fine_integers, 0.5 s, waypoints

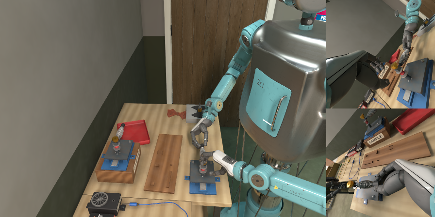R 293 -145 82, 15 94 -30, 81 -29 -51, 10, tips 13 31 124, 24 55 125, 6 57 125. L 342 32 125, 40 -44 -80, -36 73 -58, 32, tips 16 -23 124, 24 -71 125, 6 -71 125. Base. Camera 657 649 825, -20 -82 -53, -97 25 -3
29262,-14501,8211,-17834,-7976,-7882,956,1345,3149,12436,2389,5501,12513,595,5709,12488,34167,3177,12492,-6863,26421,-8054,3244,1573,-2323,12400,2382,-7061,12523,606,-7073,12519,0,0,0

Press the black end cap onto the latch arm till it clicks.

29259,-14499,8217,-17832,-7984,-7869,1954,1358,2492,12462,2375,6417,12526,569,6493,12524,34144,3175,12472,-6862,26420,-8056,3210,1599,-2321,12398,2377,-6995,12521,561,-7044,12516,2,3,0
